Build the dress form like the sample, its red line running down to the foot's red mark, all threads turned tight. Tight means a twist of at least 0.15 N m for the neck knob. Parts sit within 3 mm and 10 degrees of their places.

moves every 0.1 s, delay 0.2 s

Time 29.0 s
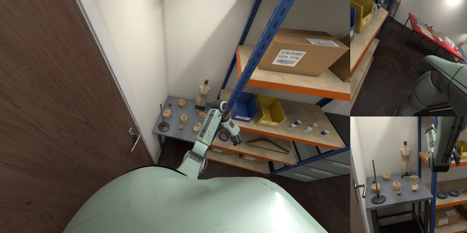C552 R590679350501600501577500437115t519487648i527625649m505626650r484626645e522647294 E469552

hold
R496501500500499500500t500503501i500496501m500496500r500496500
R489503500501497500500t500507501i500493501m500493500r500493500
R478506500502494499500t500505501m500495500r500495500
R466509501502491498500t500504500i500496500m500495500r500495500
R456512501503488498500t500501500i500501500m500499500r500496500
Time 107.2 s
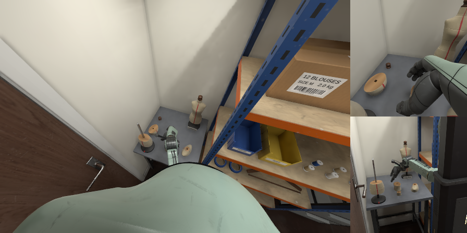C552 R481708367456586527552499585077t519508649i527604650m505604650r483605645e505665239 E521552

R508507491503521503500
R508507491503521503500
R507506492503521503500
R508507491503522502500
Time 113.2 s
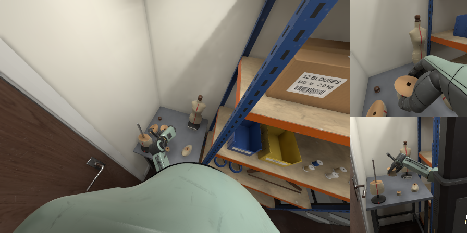C552 R479688367464574556584500554052t519519649i527591650m505591650r484588645e508665237 E521552

R483453496500478500500
R483454497500478500500
R483455497500477500500
R483455497500478501500
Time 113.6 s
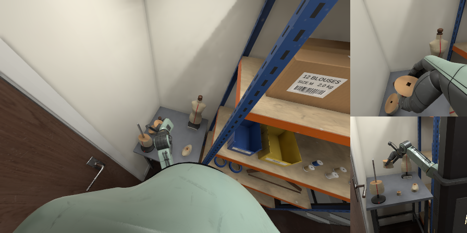C552 R471668364447575541561500579052t519519649i527591650m505591650r484588645e506665240 E521552

R484458497500480501500
R486463498500482500500
R489472499500486500500
R493483500499491500500
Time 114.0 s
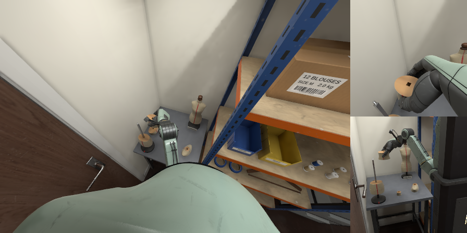C552 R463648362437574522533499594052t519519649i527591650m505591650r484588645e503665254 E521552

R497492500
R499497500
R500499500500499500500
hold
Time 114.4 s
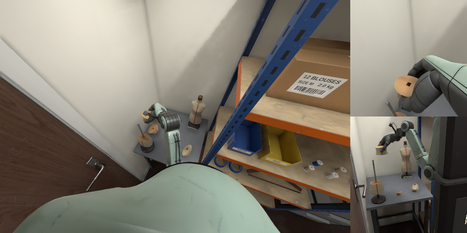C552 R460639361434574513518500598052t519519649i527591650m505591650r484588645e502663265 E521552

hold
R494501499
R487501497
R478502495500501500500
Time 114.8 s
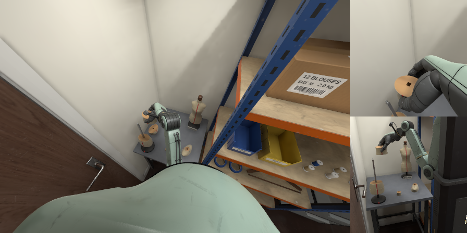C552 R460639361434574512517499598052t519519649i527591650m505591650r484588645e502663266 E521552

R471502494501501500500
R468502494
R469502494501500499500
R476501496
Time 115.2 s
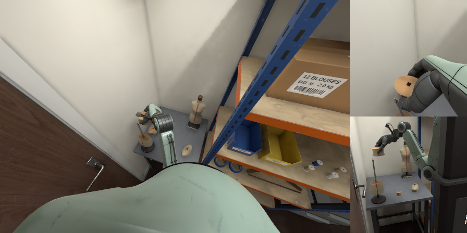C552 R451640359435574513518499598052t519519649i527591650m505591650r484588645e500663264 E521552

R484501497
R493500498
hold
hold
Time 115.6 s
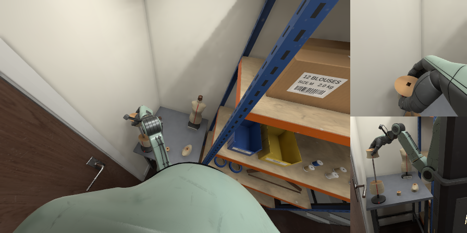C552 R440641357435575514518498598052t519519649i527591650m505591650r484588645e497663264 E521552

R500500500
hold
R500502500
R500504500
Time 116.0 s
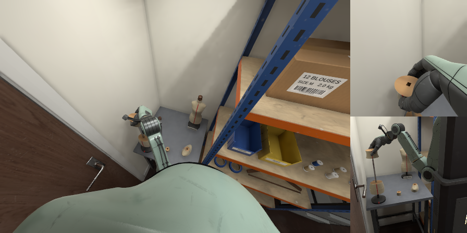C552 R439641357435575514518498598052t519519649i527591650m505591650r484588645e497663264 E521552

R500505500
R500505500
R500505500
R500505500
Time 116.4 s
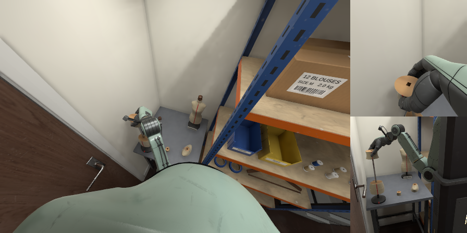C552 R439643357435575514518498598052t519519649i527591650m505591650r484588645e497663262 E521552

R501505500
R501505500
R500505500
R500505500
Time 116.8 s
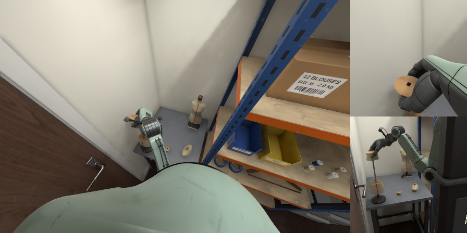C552 R439645357435575514518498598052t519519649i527591650m505591650r484588645e498664261 E521552

R500504499
R500504499
R500503500
hold
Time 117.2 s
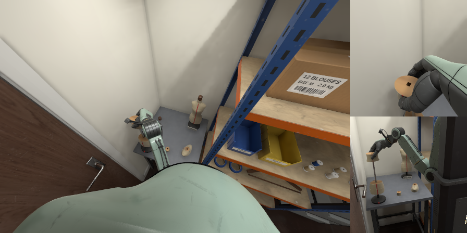C552 R439647357435575514518498598052t519519649i527591650m505591650r484588645e499664259 E521552

hold
hold
R500508500
R500519500
R500533500
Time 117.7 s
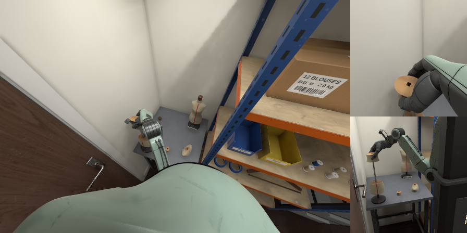C552 R439648357435575514518498598052t519519649i527591650m505591650r484588645e499664258 E521552

R501543500
R501548499
R500549499
R500549500
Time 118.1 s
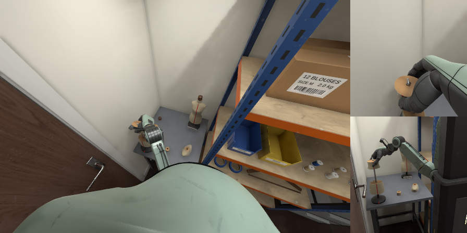C552 R439664357435575513518498598052t519519649i527590650m505591650r484588645e502665251 E521552

R500548500
R500540500
R501531500
R501519500
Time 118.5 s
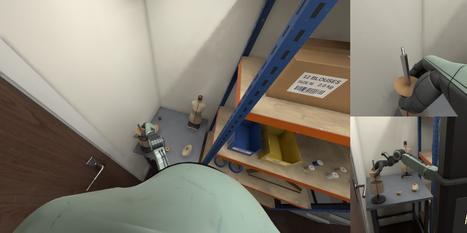C552 R439685357435575513518498598052t519519649i527590650m505591650r484588645e506665242 E521552

R500509500
R500503500
hold
hold
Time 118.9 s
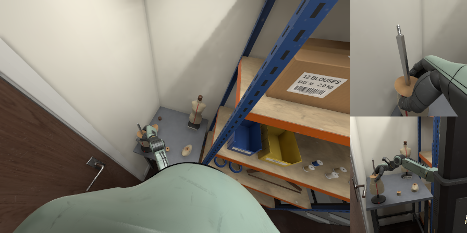C552 R439692357435575514518498598052t519519649i527590650m505591650r484588645e506665240 E521552

Rt499519497i501489498m500493498r500497500
R500501500t500507500i500496500m500498500r500499500
Rt500499500i499500500m500501500r500501500
Ri499501500
Ri500501500m500501500r500501500
R500500499t499500500i500501500m500501500r500501500
R504495499t500498500i500503500m500503500r500504500
R509490498t500494500i500507500m500508500r500510500
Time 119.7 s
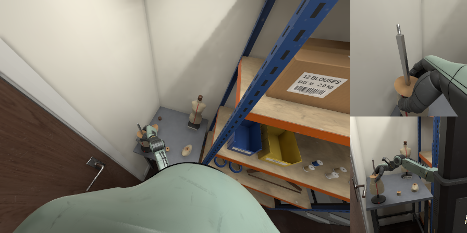C552 R439692357435575514518498598057t520517649i527592650m505593650r484590645e507665240 E521552

R515483497t500490500i500510500m500509500r500513500
R518479496i500509500m500509500r500511500
R516482496t500496500
R511488498
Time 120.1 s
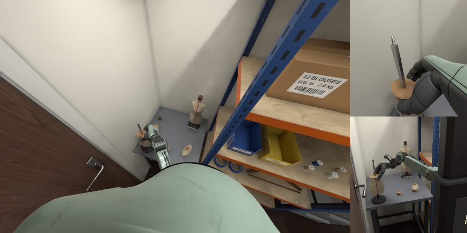C552 R444687356435575514518498598073t519509649i527601650m505601650r484601645e507665239 E521552

R505494500
R501498500
hold
hold
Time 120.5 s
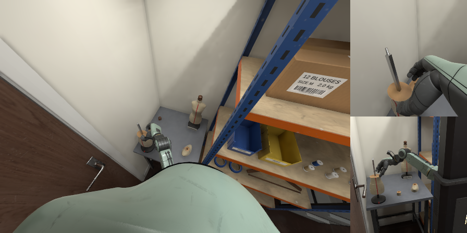C552 R448682355435575514518498598078t519507649i527604650m505605650r484605645e507665237 E521552

R505500502500499499500t500497500i500504500m500503500r500504500
R512500504499497498500t500494500i500507500m500507500r500508500
R519500508499493497500t500491500i500510500m500510500r500510500
R524503513499490496500t500492500i500508500r500508500
R523508520500488495500
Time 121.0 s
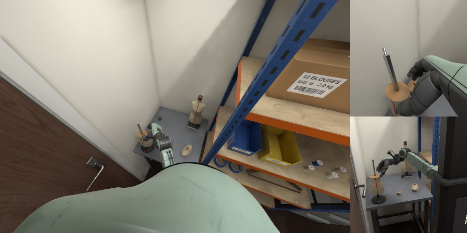C552 R451682356436576512516498599084t519504649i527608650m505608650r483609645e506665238 E521552

R518514526500487494500
R509521532500487493500
R502526535501487493500
R498528537501487493500
